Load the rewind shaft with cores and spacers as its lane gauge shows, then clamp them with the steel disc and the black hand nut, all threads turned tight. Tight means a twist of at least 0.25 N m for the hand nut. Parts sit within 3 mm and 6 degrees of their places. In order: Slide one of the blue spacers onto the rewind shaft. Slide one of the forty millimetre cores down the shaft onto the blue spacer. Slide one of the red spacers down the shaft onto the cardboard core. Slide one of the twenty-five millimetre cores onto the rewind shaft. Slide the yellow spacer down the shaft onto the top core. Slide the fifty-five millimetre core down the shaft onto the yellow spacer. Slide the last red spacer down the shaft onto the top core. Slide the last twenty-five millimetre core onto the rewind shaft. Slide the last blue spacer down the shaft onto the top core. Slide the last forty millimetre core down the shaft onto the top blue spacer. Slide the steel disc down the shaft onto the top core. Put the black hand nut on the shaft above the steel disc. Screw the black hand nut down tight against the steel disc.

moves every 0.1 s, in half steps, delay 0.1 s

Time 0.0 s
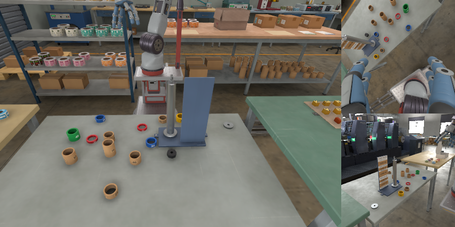C535 R440549519505594466420525555126t518426647i518574647m482574647r482426647e496493614

hold
B500495500
B500482500
B500466501
B500454501
B500449501
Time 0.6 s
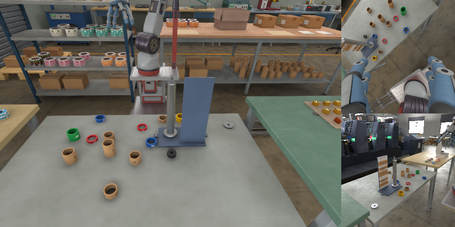C535 R433549518505594466420525555126t518426647i518574647m482574647r482426647e488493614

B500451501
B500461501
B500477500
hold
hold
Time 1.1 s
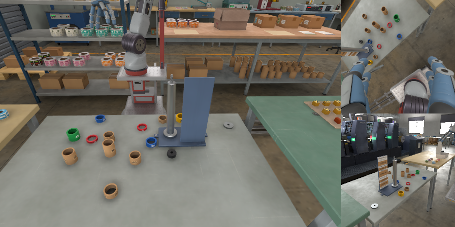C535 R411549517506594466420525554126t518426647i518574647m482574647r482426647e466493612

hold
hold
hold
hold
R498526486503496501500t500503500i500498500m500498500r500502500
R495556469506492504500t500506500i500494500m500494500r500506500
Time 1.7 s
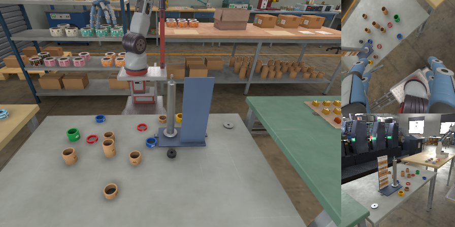C535 R411549517506594466420525554126t518426647i518574647m482574647r482426647e466493612

R493580455509488505500t500509500i500491500m500491500r500509500
R492590449510488507500t500510500i500490500m500490500r500510500
R493596444508488507500t500509500i500490500m500490500r500510500
R493596446504488509500t500507500i500490500m500490500r500510500
R492598447502490510500t500505500i500489500m500489500r500511500
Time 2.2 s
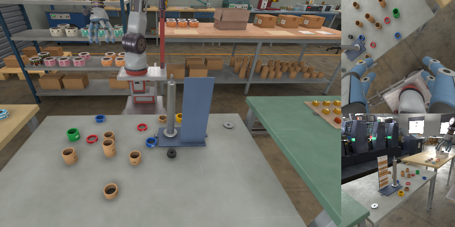C535 R410570505504596473414517548106t518439647i518561647m482561647r482439647e452486602

R492598449501490513500t500505500i500489500m500489500r500511500
R494598448497490512500t500506500i500489500m500489500r500511500
R494596448494490511500t500507500i500496500m500496500r500504500
R492596447494490511500t500508500i500496500m500496500r500504500
R492598449492492512500t500499500i500496500m500496500r500504500
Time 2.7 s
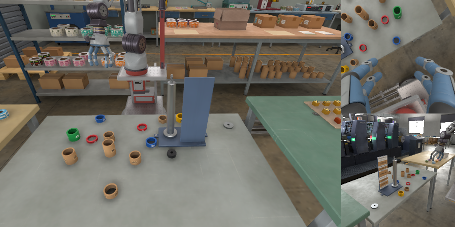C535 R408595492497597474409508540083t518448647i518546647m482546647r482454647e439482579

R492598449490492511500t500509499i500479497m500479497r500521497
R493598450487492510500t500500499i500499500m500499500r500501500
R493600450484494509500t500503500i500505500m500505500r500495500
R493600450483494510500t500503500i500507501m500507501r500493501
R493598450480496509500t500502500i500505500m500505500r500495500
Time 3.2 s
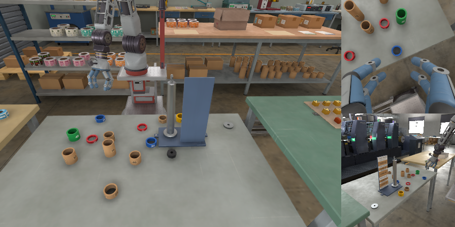C535 R406621478490594466405501532066t518455646i518537646m482537646r482463646e428487548

R494594452479496507500i500502500m500502500r500498500
R496576462483498506500
R497554473486500504500
R496528486492500501500
hold
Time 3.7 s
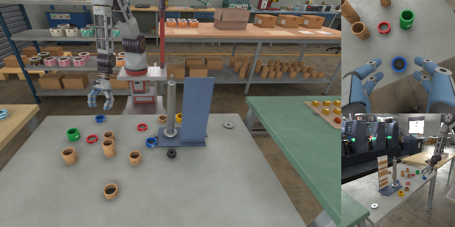C535 R404646465485586451404500529071t518456646i518543647m482543647r482457647e421501519

hold
hold
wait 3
R492516486
R485532472
R486542473498502501500
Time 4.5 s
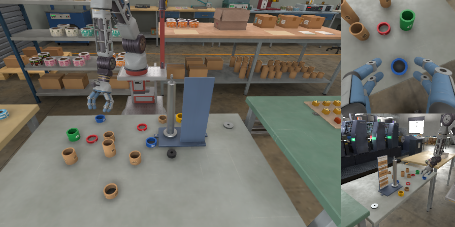C535 R404648464485585450404500529071t518456646i518543647m482543647r482457647e419503516

R493538484
R498532490500500500500
R498524496t500502500i500498500m500498500r500502500
R500516500t500505500i500495500m500495500r500505500
R500508500t500509500i500492500m500492500r500508500
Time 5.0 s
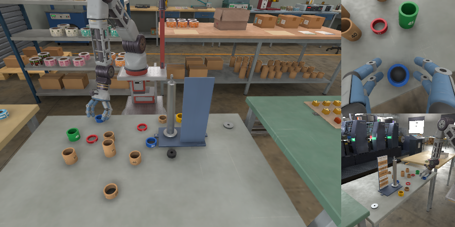C535 R402657459484585449404500530071t518456646i518543647m482543647r482457647e416512507

R500504500t500510500i500490500m500490500r500510500
Rt500504500i500493499m500493499r500507499
R500502500t500514497i500478495m500478495r500522495
Rt500502500i500499500m500499500r500501500
Rt500504500i500494500m500491499r500509499
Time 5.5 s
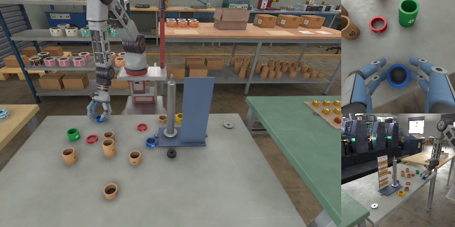C535 R401659459484585449404500530044t518469646i518529645m482532646r482468646e416513505

Rt500496501i500507502m500499500r500502500
R500500500m500498500r500502500
R500496500r500503501
R500488500m500497500r500503500
R506470499500498500500m500496500r500504500
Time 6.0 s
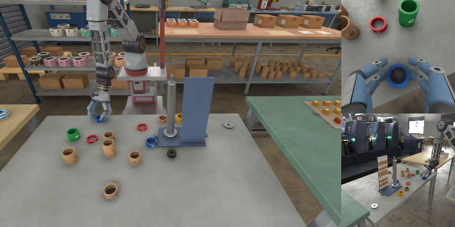C535 R402659459484585449404500530044t518470646i518530646m482533647r482467647e416513506

R517450494500496500500i500501500
R535432486500492500500m500495500r500504499
R553422481500486500500r500505499
R563420478500484500500m500495500
R566422475500484500500m500494499r500505499
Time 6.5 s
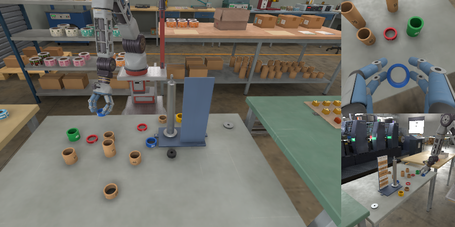C535 R409644457488585448403500523045t518470646i518531646m482533647r482467647e424501518

R567422474500484500500r500506499
R569422473500482500500
R570424475500482500500m500493499
R570424475500484500500r500507498
R572424474500484500500
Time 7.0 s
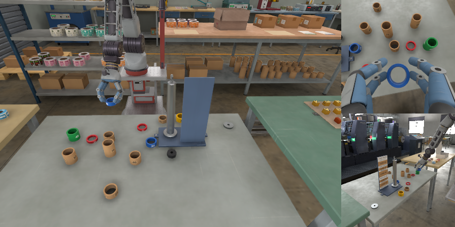C535 R426625451495585447400500509046t518470646i518531646m482533647r482467647e434491535

R574426474500484500500m500493498
R576428475500484500500m500492498
R577428476500484500500r500508499
R576428475500484500500
R578430474499484498500
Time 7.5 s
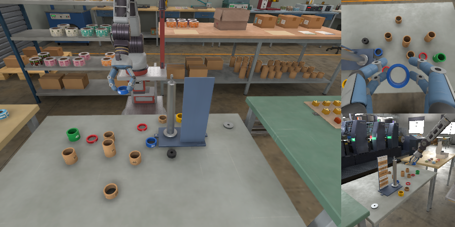C535 R448603444503585447400499493046t518470646i518531646m482532647r482467646e440487547

R578434474499484498500m500492498
R578434474500484500500r500509498
R581436475500484500500r500510498
R585440475499484498500
R586446472499486498500m500491498
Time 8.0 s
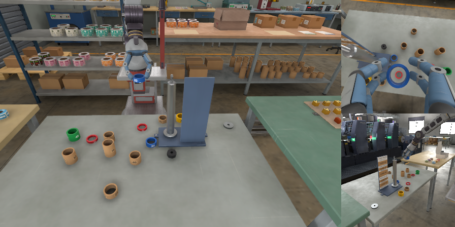C535 R469584437511585448403499478046t518470646i518531646m482532646r482467646e444486551

R589450473500486500500m500491499r500510499
R592458474500484500500r500511499
R592468474500484500500m500490499
R582484478499486498500r500511498
R563494485499490498500
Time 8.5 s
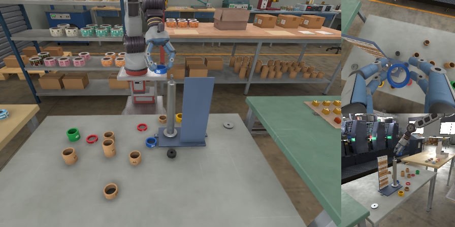C535 R494572431518585450407499464046t518470646i518531646m482533647r482468647e450488545

R533498492m500489498
R512500497500498500500
hold
Rm500488497r500511497
hold
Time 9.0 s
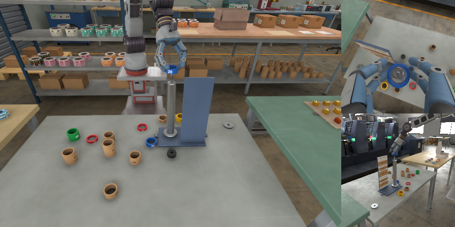C535 R503571429521585451408499460046t518470646i518531646m482533647r482468647e453490541

hold
Rm500488498r500512497
hold
Rm500488498
Rr500513497
R500504500
R501528502497500497500m500487497
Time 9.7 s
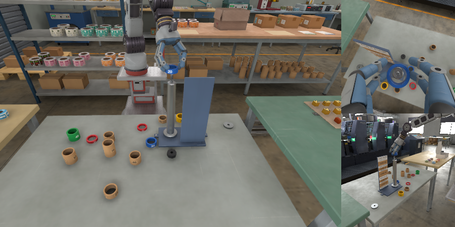C535 R503571429521585451408499460046t518470646i518531646m482532647r482468646e453490541

R502552504494498496500
R501552502495498498500
R500542500497500499500m500486497
R500534500
R500534500499500498500r500514497
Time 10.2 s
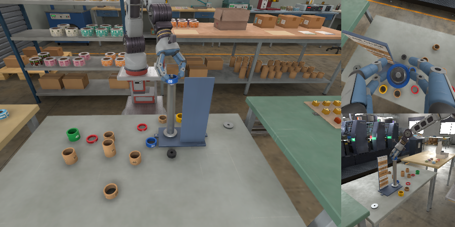C535 R503582429523583448409500459046t518470646i518531646m482532647r482468646e454490540

R501544502489500496500
R500558504481500491500
R499566507473500488500
R497574508467500486500m500485497
R500584509467500486500
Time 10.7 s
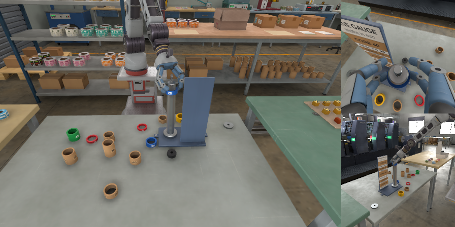C535 R503597429528571436409500459046t518470646i518531646m482532647r482468646e455492537

R499592507475500489500
R500600504486498493500m500484497
R501608502
R503614501r500514498
R503612501m500483497
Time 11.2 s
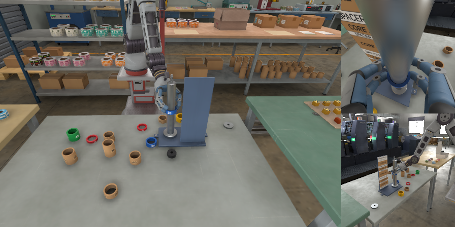C535 R503623430533559426409500459046t518470646i518531646m482533647r482469646e462502520

R503608501
R502602499m500482496
R502580499r500513497
R502552499t500497500i500502500m500483496r500511497
R503526501t500494501i500506500m500487497r500507498
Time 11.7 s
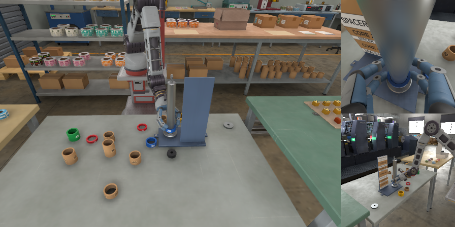C535 R503648430533559426409500459046t518469646i518531646m482533647r482469647e470520502

R503512501t500491500i500509500m500492497r500502498
Rt500490500i500510500m500496498r500497498
Rm500498499r500495499
Rm500499499r500493500
Rm500501500r500492501
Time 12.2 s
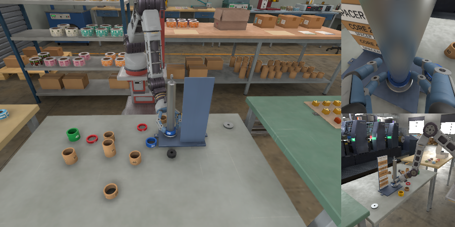C535 R503650430533559426409500459068t518458646i518541647m482534646r482467645e472523500

Rm500502500r500493501
R495498509m500503500
R483492532500502500500m500503500r500497500
R465488549502504499500m500505501
R439490556503508501500m500505501
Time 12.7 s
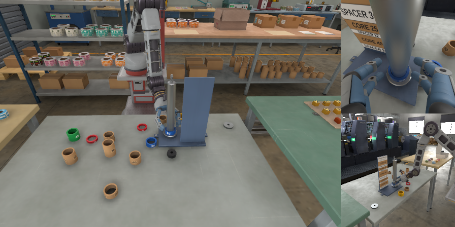C535 R501650433533559426409500459070t518457646i518542646m482538646r482458647e471521501

R418492541505512502500
R407492509508516503500
R407494474511518504500t500501500i500499500r500501500
R423494440512518503500
R441494417515516504500
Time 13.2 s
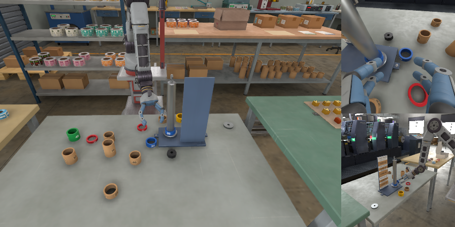C535 R477647437521564427404500472069t518457646i518542646m482542647r482457646e460515503

R455494404515514504500
R464492400512510503500
R473494396512508503500
R479494393512508503500
R483494394512506503500
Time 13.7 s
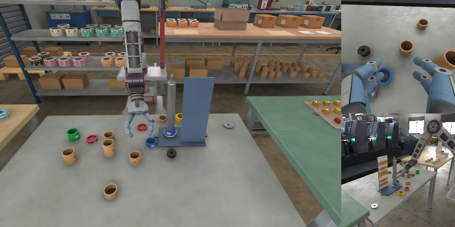C535 R467646410512574434402500482068t518458646i518542646m482542647r482458646e452517499

R486494401512504501500
R490496419509504500500
R494496443505504502500
R497498473
R497500493500500500500
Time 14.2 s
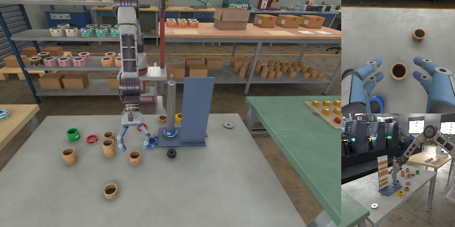C535 R465645389509580440401500486068t518458646i518542646m482542647r482458646e450526491

hold
R500500500
R501506497
R500520491
R500532489
R499532492
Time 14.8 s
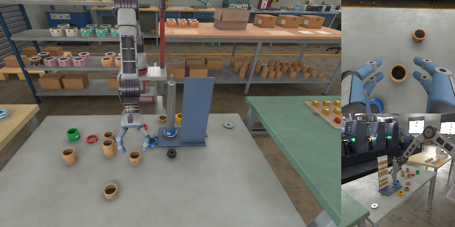C535 R465647388509580440401500486068t518458646i518542646m482542647r482458646e450529490

R500524496
R501520497
R499516498t500503500i500497500m500497500r500503500
R499512498t500506500i500494500m500494500r500506500
R500506500t500509500i500491500m500491500r500509500
